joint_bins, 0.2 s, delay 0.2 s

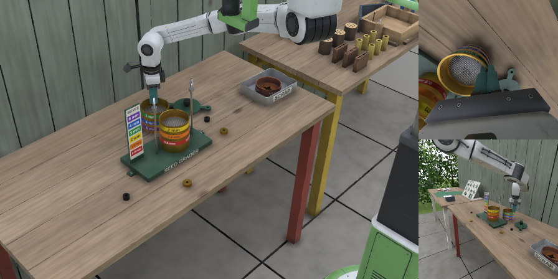R joints 22 70 -102 49 -98 68 -24, 908 89 86, 0 0 -100, 82 -57 0, 4. Torso joints 575. Base. Camera -408 1129 1201, 55 -56 -62, -71 -71 1

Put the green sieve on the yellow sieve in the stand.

135 137 128 149 129 136 137 1 128 128 128 128
